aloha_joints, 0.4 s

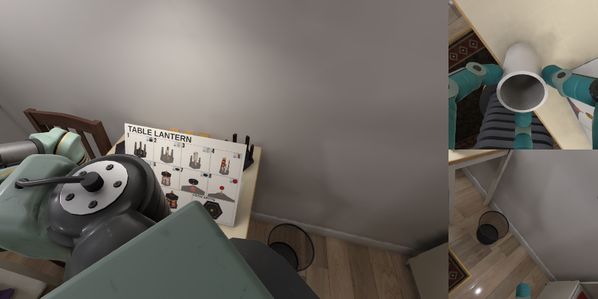R joints 17 61 16 127 -97 97 -142, 379 -260 418, 34 78 -52, 92 -39 2, 142, tips 0 -82 147, 71 41 147, -71 41 147. L joints 91 138 -126 101 -117 66 -14, -41 632 84, 0 0 -100, 79 62 0, 42, tips 0 29 147, 26 -15 146, -24 -14 146. Torso joints 478. Base. Head 52 47. Camera 70 64 713, 42 54 -73, 79 -61 0
[1.594, 2.407, -2.196, 1.765, -2.038, 1.144, -0.237, 0.29, 0.000, 0.029, 0.147, 0.026, -0.015, 0.146, -0.024, -0.014, 0.146, 0.304, 1.065, 0.285, 2.224, -1.699, 1.685, -2.480, 1.00, 0.000, -0.082, 0.147, 0.071, 0.041, 0.147, -0.071, 0.041, 0.147, 0.478, 0.000, 0.000, 0.000, 0.913, 0.821]

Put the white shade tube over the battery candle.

[1.422, 2.459, -1.956, 2.040, -2.049, 1.284, -0.106, 0.18, 0.000, 0.018, 0.143, 0.012, -0.007, 0.141, -0.010, -0.006, 0.141, 0.296, 1.065, 0.285, 2.225, -1.698, 1.680, -2.483, 1.00, 0.000, -0.082, 0.147, 0.071, 0.041, 0.147, -0.071, 0.041, 0.147, 0.480, 0.000, 0.000, 0.000, 0.913, 0.821]
